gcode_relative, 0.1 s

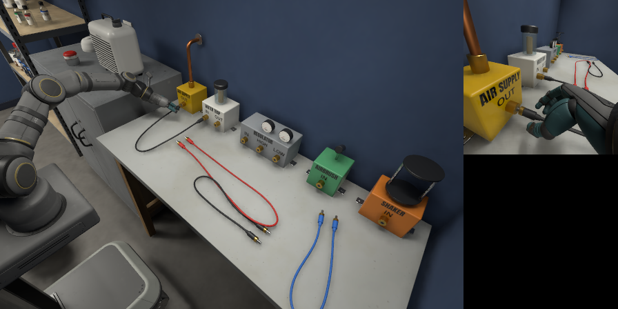R 667 128 44, 64 -1 -76, -1 -100 0, 25, tips 13 19 104, 17 60 106, 4 54 93. Base. Camera 123 -667 651, 56 46 -69, 66 -75 3

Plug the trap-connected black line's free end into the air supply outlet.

G91 G1 X0.0 Y0.0 Z0.0 A0.0 B0.0 C0.0 S27.6
M100 (middle) 0.1 1.9 2.0
